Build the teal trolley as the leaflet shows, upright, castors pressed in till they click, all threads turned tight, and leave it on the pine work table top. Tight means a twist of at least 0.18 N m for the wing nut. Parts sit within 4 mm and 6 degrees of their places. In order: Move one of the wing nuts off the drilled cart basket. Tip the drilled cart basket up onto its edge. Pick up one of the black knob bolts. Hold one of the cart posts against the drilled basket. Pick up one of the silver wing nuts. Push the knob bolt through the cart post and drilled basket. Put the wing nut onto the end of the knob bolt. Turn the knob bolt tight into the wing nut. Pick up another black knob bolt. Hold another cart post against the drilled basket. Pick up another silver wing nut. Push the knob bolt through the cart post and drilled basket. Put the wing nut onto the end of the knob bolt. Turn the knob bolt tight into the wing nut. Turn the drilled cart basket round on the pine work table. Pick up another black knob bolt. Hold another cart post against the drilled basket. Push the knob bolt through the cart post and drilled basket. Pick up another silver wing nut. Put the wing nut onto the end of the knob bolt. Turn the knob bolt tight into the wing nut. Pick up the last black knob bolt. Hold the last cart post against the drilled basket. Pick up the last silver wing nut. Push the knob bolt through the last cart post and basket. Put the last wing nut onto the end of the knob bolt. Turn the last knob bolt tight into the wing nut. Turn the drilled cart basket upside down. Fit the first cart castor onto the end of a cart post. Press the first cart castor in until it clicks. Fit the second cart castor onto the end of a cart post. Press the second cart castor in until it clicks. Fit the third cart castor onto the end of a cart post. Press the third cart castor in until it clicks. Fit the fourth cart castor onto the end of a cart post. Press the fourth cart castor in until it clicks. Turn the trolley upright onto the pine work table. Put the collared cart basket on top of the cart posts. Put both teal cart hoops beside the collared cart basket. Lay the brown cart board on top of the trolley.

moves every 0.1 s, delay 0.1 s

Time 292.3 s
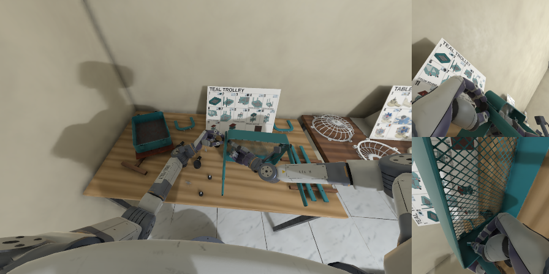C550 R530633350424474559510586550000t516540624i517554626m506544568r490542560l478540555e619575279 L518631354599500488489542410015t515470624i524439625m506441624r489457556l478458551e443633263 E505549

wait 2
Lt501493499i499504499m500501500
L501499500498500500500t500497500i499502500
L501499500487500502500t500501500i500499500m500499500e483500499
L501500500475500503500t500503500i500497500m500497500
L500499500469500504500t500504500i500496500m500495500e448489513
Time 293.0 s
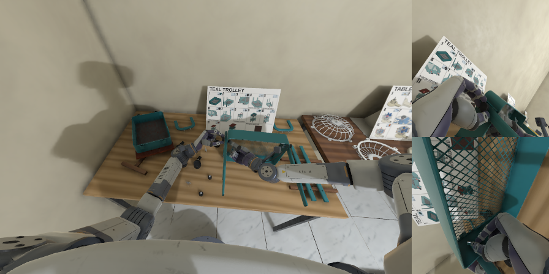C550 R530633350424474559510586550000t516540624i517554626m506544568r490542560l478540555e619575279 L518630355599500488488535407016t515471625i524439626m506440625r489457556l478458551e440633263 E505549

L500499500468500504500e438477527
L500501500468500504500i500497500m500496500r500501501l500500501
L501501500470500504500t500500499r500502503l501502503
L500501499472500504500
L500501499472501504500i500499500m500499500r500502503l500501502
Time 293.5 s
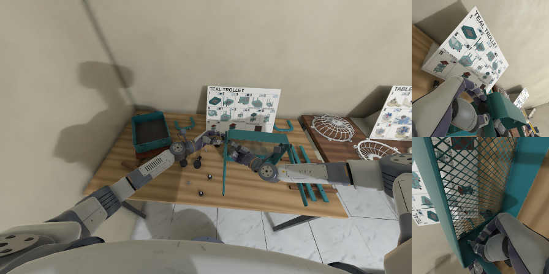C550 R530633350424474559510586550000t517540624i517554626m506544568r490542560l478540555e619575279 L519630355599500488488473405025t515474624i524434625m506434625r490459558l478459553e407611284 E505549

L500502500472501504500i500499500r500500502l500500502e484436547
L499502500468500504500r500500503l500501503
L499502500463500505500r500499503l501501504
L499501500460500506500r500500503
L500501500455501507500t500500501
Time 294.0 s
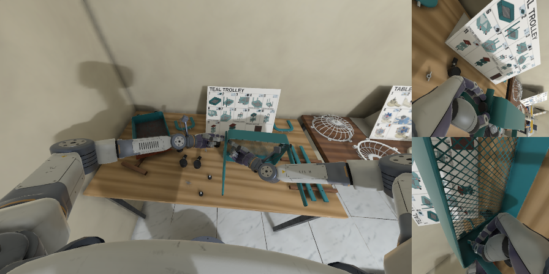C550 R530633350424474559510586550000t517540624i517554626m506544568r490542560l478540555e619575279 L518630355599499488491428431026t515474624i524433625m506433625r490459562l478461557e403585302 E505549

L500500500450501507500m500499501r500500502l500500501
L501499500448501507500r500500502l500500501
L502499499447501507500
L502499499447501506500r500501501
L502499500449501505500e544520507
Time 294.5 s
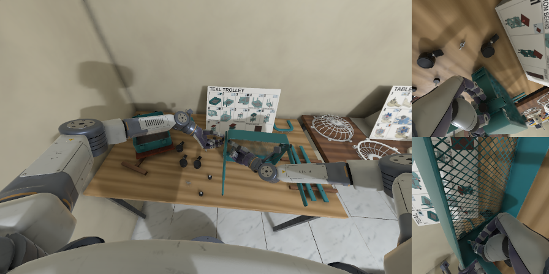C550 R530633350424474559510586550000t517540624i517554626m506544568r490542560l478540555e619575279 L518631355599501489503401517027t515474625i524433625m506432626r490459565l478461559e414577311 E505549

L502499499456501505500e543527502
L502501498467501504500
L502501498482500501500
hold
hold
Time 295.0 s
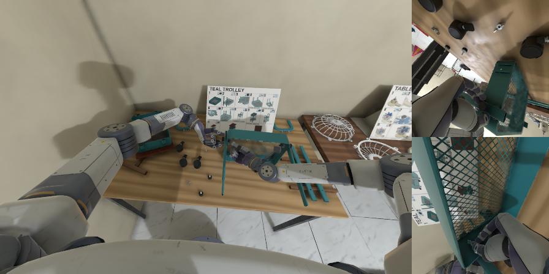C550 R529632350424474559510586550000t517540624i517554626m506544568r490542560l478540555e619575279 L518630355599501488509435576027t515474625i524433625m506432626r490460566l478461559e432585313 E505549

hold
hold
L500500500
L500501500
hold
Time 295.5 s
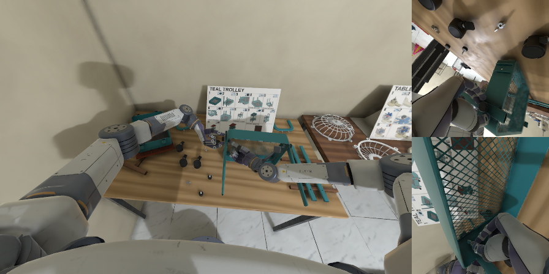C550 R530632350424474559510586550000t517540624i517554626m506544568r490542560l478540555e619575279 L519630354599500488509435575027t515474625i524433625m506432626r490460566l478461559e432585313 E505549

hold
hold
Rt501509497i501491497
Rt501514495i502486495m500500499r500500499l500500499
Rt502517493i503483493m500500497r500501498l500501498
Rr500501497
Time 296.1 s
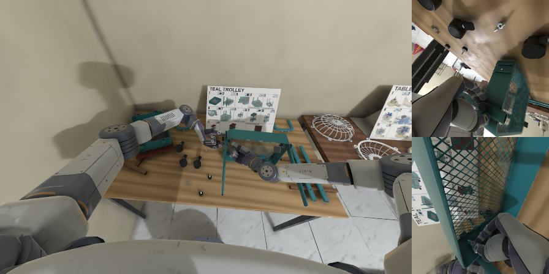C550 R530632350424474559510586550000t517540624i516553626m506544568r490542560l478540555e619575279 L519630354599500488509435575027t515474625i524433625m506432626r490460566l478461559e432585313 E505549

Rm500500497l501501498
Ri498482492m500501498r500501498l500501498
Rm500501498
Lt500494500i500505500m500506500
hold
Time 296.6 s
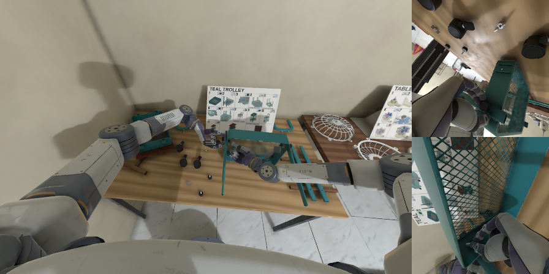C550 R530632350424474559510586550000t516541624i521553626m506545563r490543556l478542551e619575279 L519630354599500488509435575026t515474625i524433625m506433626r490460566l478461559e432585313 E505549

Lt500494500i500505500m500506500
Rt504515494r500500499 Lt500499499i500505500m500506499
Li499500500m500506500
Lm500503500
Lt501493499i499503499m500501499
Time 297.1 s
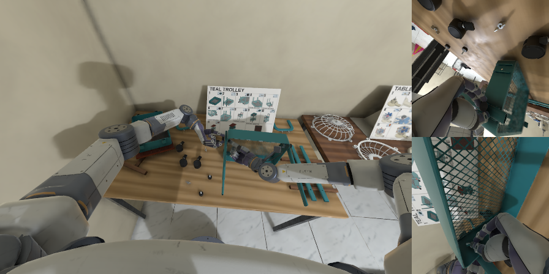C550 R530632350424474559510586550000t517541624i521553626m506545563r490543556l478542551e619575279 L519630354599500488509435575017t515471624i524437626m506441626r490460566l478461559e432585313 E505549

Lt501488498i500506499m500502498r500500497l501499498
Rt505516494 Lt501490498i500505499
Lm500504498r500500497l501499497
L500500500i499505498r500500497
R500500501501500500500 Ll500500498
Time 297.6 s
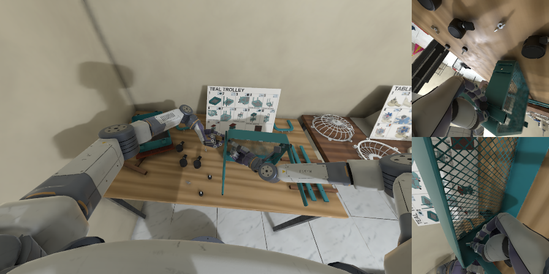C550 R530632350424474559510586550000t518541624i521553626m506545563r490543556l478542551e619575279 L519630354599500488509435575015t515469625i524438626m506441625r490460563l479460557e432585313 E505549

R500501501503500500500 L500500500502500500500r500500497l500500498
R500501501505500500500e498503501 L500500500513500499500
R500501501506500499500 L500500500526501497500r500499497l500499498e472500493
R500500501506500499500t506516494 L500500500539500495500
R500500501506499500500 L500501500548500494500t500490498r500499498l500499498
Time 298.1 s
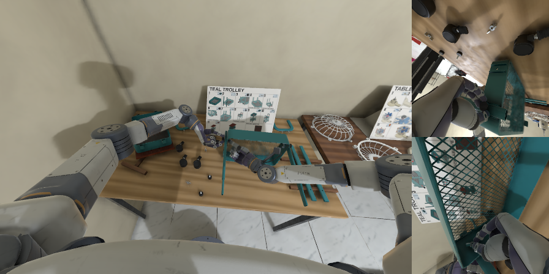C550 R529633350423471557510583556000t517541624i521553626m506545563r490543556l478542551e618577279 L519630354599500488508421561014t516469625i524438625m506441625r490460559l478459554e426585312 E505549

R500501501506499500500 L499500500552500493500r500499498l500499498e459501485
R500501501506500499500 L499500500552500493500t499489497i499506499
R500501502506500499500 L500500500552500493500t500488496i499507498m500504498r500499499
R500501502506499500500 L500500500552500493500r500498499
R500500501506500500500 L500500500548499494500i499508498e486514483
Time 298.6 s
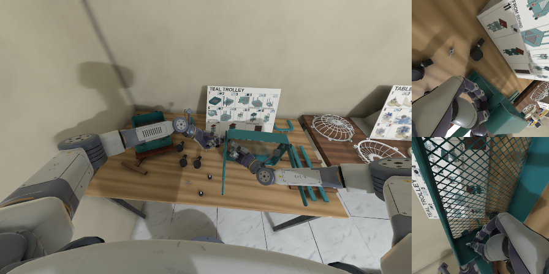C550 R530633351422466553511576565000t518542624i521553626m506545563r490543556l478542551e617580279 L519630354599500487496404472014t516468625i524437626m506441625r490458556l478458551e407587303 E505549

R501500501506500500500 L500499500543499494500t499489497m499505498
R501500501505500500500t506517493i499479490 L501499499539500494500
R500501500504500499500t506515494i499481491 L501500499532500495500
R500500500503500499500 L501500500528499496500
R500500500503499500500t507518492i503483492 L501500500526499496500
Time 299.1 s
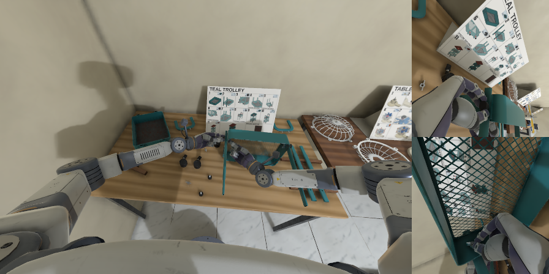C550 R530633351422461549511569572000t517541624i517553626m506545563r490543556l478542551e615583279 L519630354599500486488452413013t516467624i524437626m506441625r490457556l478458551e404604290 E505549

R500501501503499500500t506517493i503485494 L501500500526500496500
R500501501503500500500 L500501500528500496500
R501500500503500500500i501483493 L500501500529499495500
R501500500504500500500 L499501499530499495500
R501501501505500500500 L500500499531500495500t500492498i498506498m501503499
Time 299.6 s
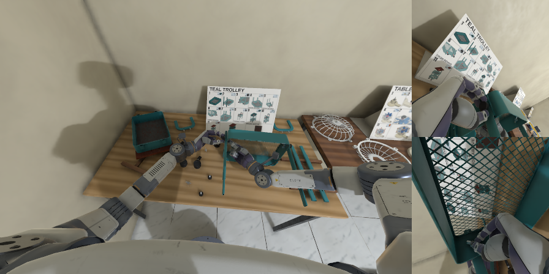C550 R530633351421458545510564577000t518541624i516554626m506545563r490543556l478542551e614585279 L519630355599500487487508401014t515468625i524438626m506441625r490457556l478458551e432631264 E505549

R500501501505500499500t505517493i503482492 L500500500530500495500
R500501501503500499500t505521491i504478490 L500500500520500497500
Rt505517493i501480491 L500499499508500499500i499505498
Rt504521491i499475487 Lt502490497i499505498
Rt505520491i502477489 Lt502491498
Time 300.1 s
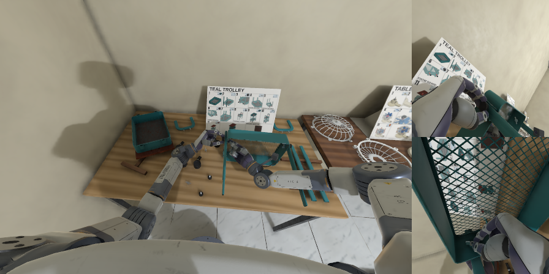C550 R529634351421456543511559580000t518541624i519553626m506545563r490543556l478542551e613586280 L519630354599500487489543410014t514469625i523438625m507441625r490457556l478458551e443633263 E505549

Rt505517493i503482493
Rt505516494i503484494
Ri502483493 L500499500m500502499
Rt504519492i501478489
Rt504517493i500479490 L500499500
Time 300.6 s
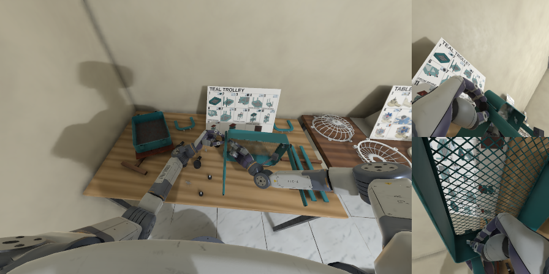C550 R530634351421456543511559580000t519541624i521553626m506545563r490543556l478542551e613586280 L519630354599500487489543410015t514469625i523439625m507441625r490457556l478458551e443633263 E505549

R501499500t503521490i500476487 Lt502489497m500503499
Rt504516494i502484493 Lt502490497
Ri503485494
Rt504517493
Rt503520491i500478489 L499499500t503489497
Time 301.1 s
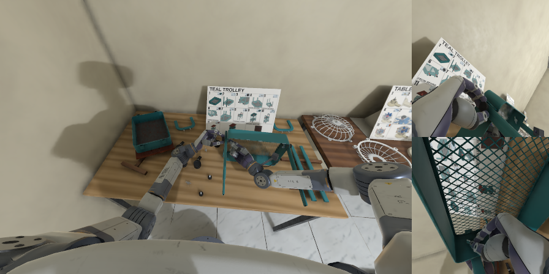C550 R530634351421456543511559580000t520540624i521553626m506545563r490543556l478542551e613586280 L519630354599500487489543410014t514469625i523439625m507441625r490457556l478458551e443633264 E505549

Rt503523489i502475487 Lt503490498
Rt504526487i504472485
Rt504520491i503481491m500500499l500500499 Lt502489497
Rt504516494i503485494 L500499500t501493498i500503499m500501499
L501499500t500499500i500501500m500501500
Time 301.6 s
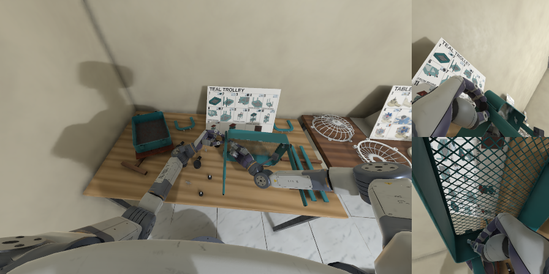C550 R530634351421456543511559580000t519541624i518553626m506545562r490543556l478542551e613586280 L519630354599500487488542410014t515469625i523439625m507441625r490457556l478458551e443633264 E505549

Rt503519492i502480491l501500500 L502499499495500501500t500502500i500498500m500498500
Rt502516494i500482492 L501500499483501503500t500504500i500496500m500496500e477500499
L501500499472501504500t501505500i500494500m500492500r500501501l500501501e459495505
Ri502483493 L501499500469500504500t502504499i500496500m500492500r500501502l500500503e446485517
Ri498481491m500500501 L501499499469500504500m500496500r500502506l500501504
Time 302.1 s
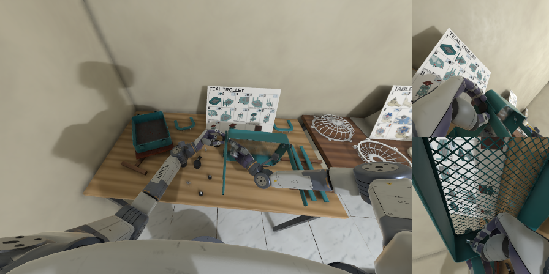C550 R530634352421456543511559580000t520541624i522553626m506545562r490543556l478542550e613586280 L519630355599500486486520403023t514473625i524434625m506436625r490457556l478458551e434632264 E505549

Rt502517493i496478489 L501500499469500504500r500501504l501502506e443461541
Ri496479489 L501500500470500504500r500501506
Rt504516494i501483493 L500502499471500504500m500499500r500501505l501501504
Rt504517493i503486494 L500502499472500504500t500495500i500501500m500501500l501500502e475436550
L500502499472500505500t500490498i500503499m500503499r500500499l500500498e488438545
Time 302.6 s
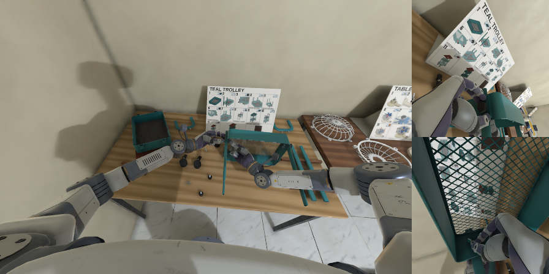C550 R530634352421456543511559580000t519540624i517552625m506545563r490543556l478542550e613586280 L519630354599499487488460409028t516475624i524433625m506432625r490460565l479461559e404602292 E505549

Rt503517493i502485493 L500501500466501505500t500489498i499505499m500505499r500500497l501500497e498440540
Rt502516494i501483493 L499502501459500506500t499503501i500498501m500499501r500500501l500500501e505451531
L500501501454500507500m500498501l500500502
Ri503485494 L500502500449501508500t500507502
L501501499446501507500t500503500l500500501e524486518
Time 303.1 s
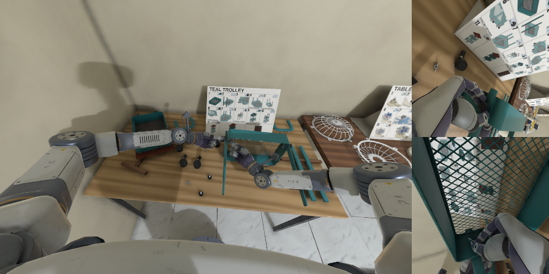C550 R530634352421456543511559580000t519540624i517552626m506545563r490543556l478542550e613586280 L519630355599500488495409459025t515473624i524433626m506433625r490460566l479461559e406580307 E505549

L502499499446501507500t500501500
Rt501516494i501483493 L502498499446501507500t500499500
L502498499445501506500e545513510
L502499498451501505500t500499500e547522505
L502500497460501504500e545523501
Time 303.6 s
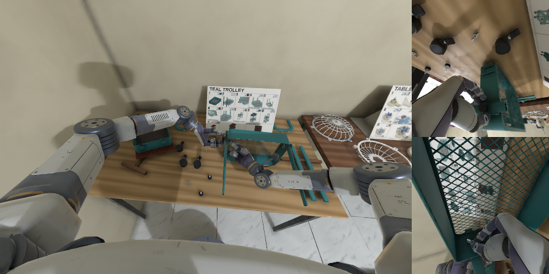C550 R530634351421456543511559580000t519540624i519553626m506545563r490543556l478542550e613586280 L519630355599501488506412547027t515474625i524433626m506433625r490460566l479461560e421580313 E505549

L502500497472501502500
L502500497487501500500
hold
hold
hold
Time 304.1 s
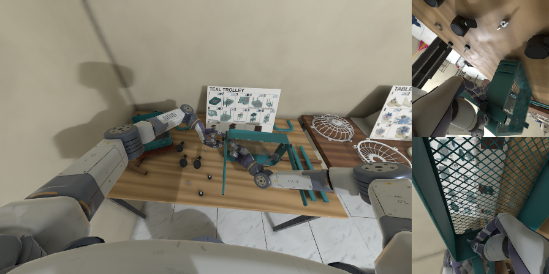C550 R530634351421456543511559580000t519540624i519553626m506545563r490543556l478542550e613586280 L519630354599501487511439579026t515474625i524433626m506433625r490460566l479461560e435586313 E505549

hold
hold
L500501500
hold
hold
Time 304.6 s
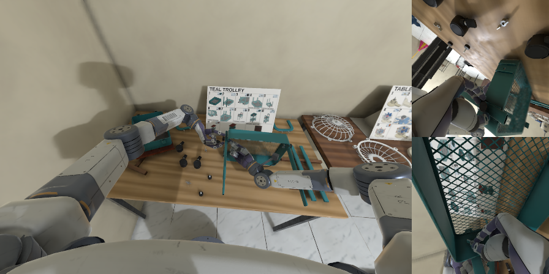C550 R530634351421456543511559580000t519540624i519553626m506545563r490543556l478542550e613586280 L519630354599500487510439579026t515474625i524433626m506433625r490460566l479461560e436586313 E505549

hold
Lt500494500i500506500m500505500
hold
Lt500494500i500507500m500505500
Lt500500499i500507499m500505500
Li500502499m500505500
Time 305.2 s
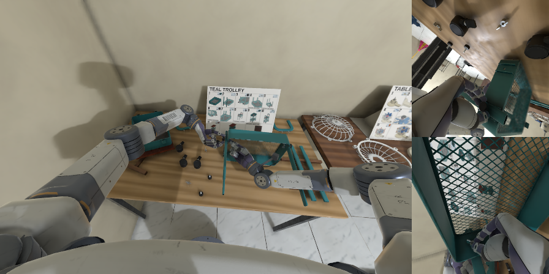C550 R530634351421456543511559580000t519540624i519553626m506545563r490543556l478542550e613586280 L519630354599500487510439579017t515470625i524438626m506438625r490460566l479461560e436586313 E505549

Lm500505500
Lt501497500i499502500m500500499
L500500500t501492499i499505499m500501499r500500499l500500499
Lt501489498i499506499m500503499r500500497l500500497
Lm500504498l501500497
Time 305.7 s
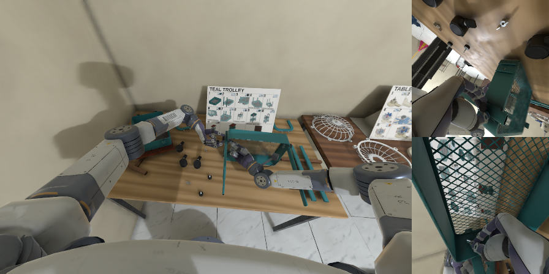C550 R530634351421456543511559580000t519540624i520553626m506545563r490543556l478542550e613586280 L519630354599500487510439579016t515471625i524440626m507440625r490460566l479461559e436586313 E505549

Li499506498r500500497
Lr500500497l501499498
Li499506498m499504499l500500498
Lt501490497r500500497l500500498
L500500500507500499500r500500497l500500498
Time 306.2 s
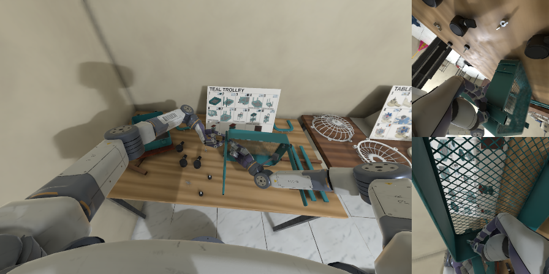C550 R530634351421456543511559580000t519540624i520553626m506545563r490543556l478542550e613586280 L519630354599500487510439579014t515470625i524441626m506441625r490460561l479460555e436586313 E505549

Rt502516494i500482492 L500500500520500498500l500499498
L499500500534500496500r500499498l500499498
L499500500545500494500l500499498
L500500500551500493500
L500500500553500493500t500489497i499507498r499499499l500499499
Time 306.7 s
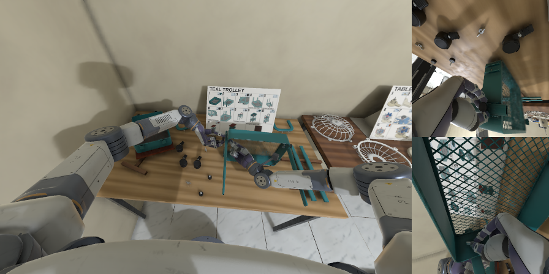C550 R530634352421456543511559580000t518541624i520553626m506545563r490543556l478542550e613586280 L519631354599500487506410542014t515470624i524440626m506442625r491459558l479459552e421585310 E505549

Rt505518493i501480491 L500500500554500493500t500487497m500504498
Rt505516494i500481492 L500500499553499492500i499508498r499499499
Rt505518493i502481491 L500499499552499492500r500499499e479515480
Rt505522490i504479490 L500499500552500493500t499488496
Rt505527487i505475487 L501499500547500493500
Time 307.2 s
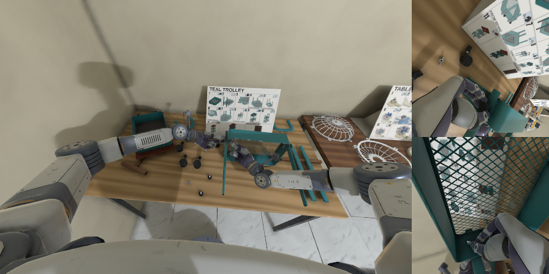C550 R530634351421456543511559580000t518540625i516552625m506545563r490543556l478542550e613586280 L519630354599500487492421439014t515469625i525440626m506441625r490458556l478458551e403593298 E505549

Rt506531484i506472484 L501499499537500494500
Rt507534482i507469482 L502499499529500495500
Rt507535480i507468480 L502499499526500496500
Rt506534481 L502500499526500496500
L501500500528500495500
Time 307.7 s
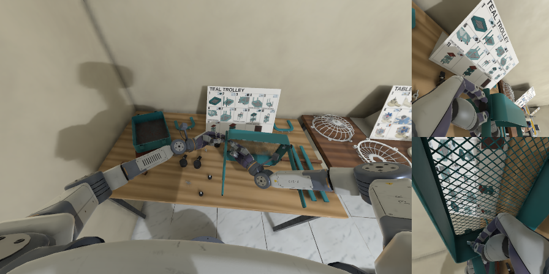C550 R530633351421456543511559580000t518540624i517552625m506545563r490543556l478542550e613586280 L519630354599501486487468406014t514469624i524441626m506441625r490458556l478458551e409614282 E505549

L501501499529500495500
L500501498530500494500
L500501499530500494500
L500501499531500495500
L500501499522500497500
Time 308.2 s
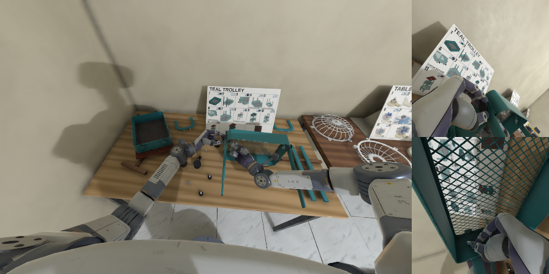C550 R530633351421456543511559580000t517541624i517552625m506545563r490543556l478542550e613586280 L519630355599500487487523404014t514469624i525441626m506441625r490458556l478458551e436632264 E505549

L500500499510500498500
hold
hold
L500501500500501500500t501490497
L501501500498502500500t501495499i499503499m500502499
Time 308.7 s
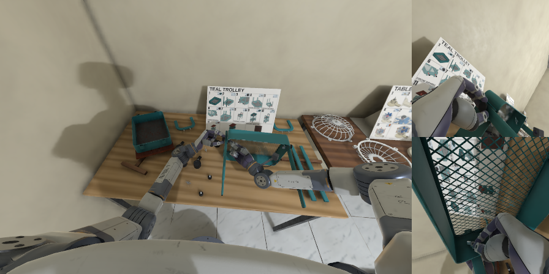C550 R530634351421456543511559580000t517541624i517552625m506545563r490543556l478542550e613586280 L519630354599500487488542410014t514469624i525441626m506441625r490458556l478458551e443633264 E505549

L501501500488501502500t500501500i500499500m500499500e484499501
L500500500477500504500t500503500i500497500m500497500
Rt506531484i507470483 L500500499470500504500t500505500i500496500m500496500e455492507
Rt503523490i505477489m500501499 L501500499468500505500t500506500i500491499m500493500r500502502l500501501
Rt501515494i503485493r499501499 L501499500468500505500t501506500i499493499r500502506l500500503
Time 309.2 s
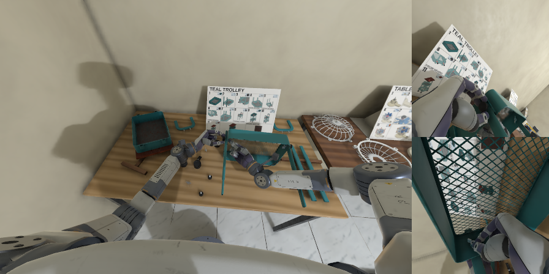C550 R530634352421456543511559580000t520541624i517552625m506545563r490543556l478542550e613586280 L519630355599500485486514402019t514472624i525437626m506438625r490458556l478458551e431631266 E505549

Rt500515494m500500499 L502500499469500505500t502505500i499495499l500501504
Ri503484493 L502501499470500505500i499498500l501503504e454446551
Rt499515494i501482493r500500501 L501500499469501504500t501499500r500500505l501502506
L500500500468501504500t500493499i500501500m500502499r500500503l501501504e479431553
Rt499517493i497478489m500500501 L500501500468500505500t500488499i499504500m500504499r500499500l500499500
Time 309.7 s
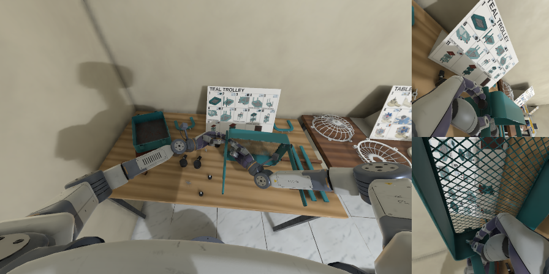C550 R530634351421456543511559580000t520541624i523553626m506545562r490544555l478542550e613586280 L520630354599499485486457411031t515478624i524431625m506432625r490460563l479461557e406607288 E505549

Rt501520491i498475487 L499501500466500506500t500488498i499505499m500505498r500500497l501500497e499450533
Rt503524489i500473485 L499502500460501507500m500504499r500500497l501500497
Rt503518493i501482492r500500499 L499501500455501508500t500506501i501498500m500497501r500500502l500500502
Rt503517494i502485494 L500500500453501508500t500508502i501497501r500500502
L501500500453501507500t500508502r500500502
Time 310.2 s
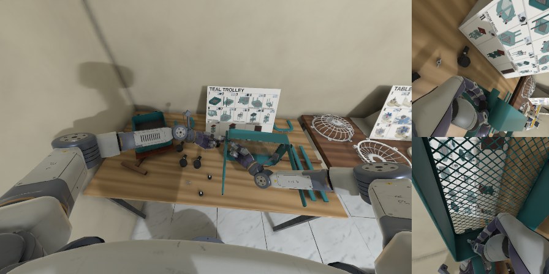C550 R530634352421456543511559580000t519540624i517552625m506545563r490544556l478542550e613586280 L519630355599500486494409460018t515468623i523435625m506436624r490460563l479461557e406584305 E505549

Rt502518493i503482492 L501499500453501507500t500503501r500500502e529492516
Rt502521491i504478490 L501499499452501507500t500499500
Rt501518493i503482492 L502498499452500506500i500501500
Rt501516494i503484493 L502499499453500506500e547514508
Ri502483493 L502499499461501505500e546519502
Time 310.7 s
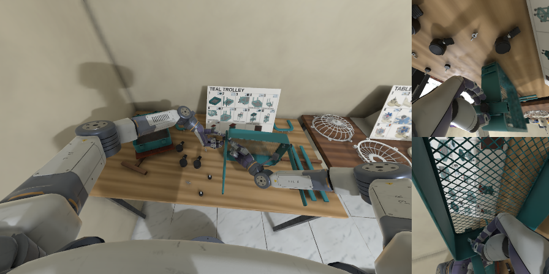C550 R530634351421456543511559580000t519541624i520553626m506545563r490543555l478542550e613586280 L519630355599501487508416553026t515474625i524432626m506433625r490460566l479461559e426582313 E505549

Ri500482492 L502500498469501503500
Ri502483493 L501500498482501501500
Ri503484493
hold
Ri502483492
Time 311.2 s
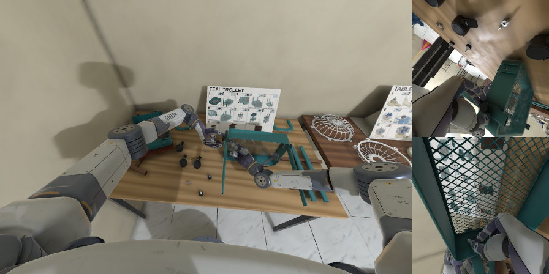C550 R530634351421456543511559580000t519540624i518553626m506545563r490543555l478542550e613586280 L519630354599500485512442580026t515474625i524433626m506433625r490460566l479461559e438586313 E505549

Rt500518493i503482492
Rt501521491i504479490
Rt500516493i503484493 Lt500494500i500506500m500504501
hold
Rt500516494 L500501500t500499500i500506500m500505500
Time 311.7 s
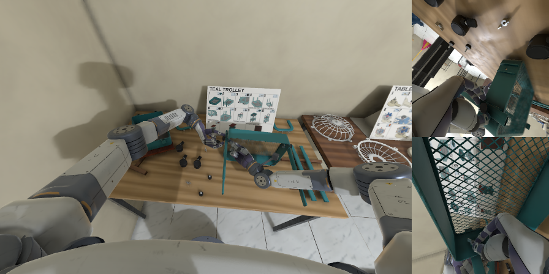C550 R530634352421456543511559580000t519541624i517553625m506545563r490543555l478542550e613586280 L519630354599500485512441580024t515473625i524434626m506434625r490460566l479461559e438586313 E505549

Rt501520492i504480491 Li500506499m500506499
Rt501523490i505477489 Li500506500m500506500
Rt500516494i503484494 Li500506500m500505500
Ri503484493 Li499500500m500505500
Ri503483493 Lm500506499
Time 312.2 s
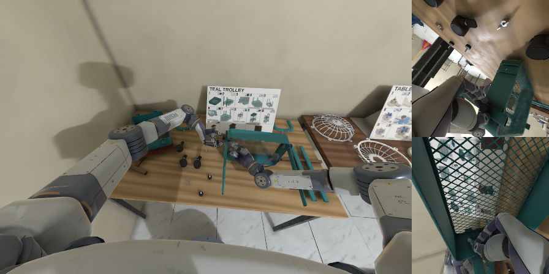C550 R530634352421456543511559580000t518541624i517553626m506545563r490543555l478542550e613586280 L519630354599500485512441580017t515474625i524443626m506442626r490460566l479461559e438586313 E505549

Ri501482492 Lt501494499i499503499m500501499
Lt501489498i499507499m500501499r500500499l500500499
Ri503483493 Lt500487497i499507498m500503498r500500497l500500497
Rt499516494 Lt501488497l501500497
Li499507498m500505498r500500497
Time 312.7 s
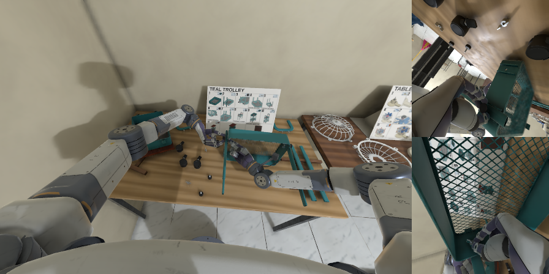C550 R530634351421456543511559580000t519540624i519553626m506545563r490543555l478542550e613586280 L519630354599500485512441580014t514472625i524443626m506443626r490460565l478460558e438586313 E505549

Rt501519492i504480491 Lt502490498r500500497l501499498
Rt501518493i504481492 L500500500502500500500l500500498
Rt501519492i504480491 L501500500512499498500r500500497l500500498
Rt501523490i505476488 L501500500524499496500t502489497m500503498r500500497l500500498
Rt502526488i506473486 L500500499535500495500
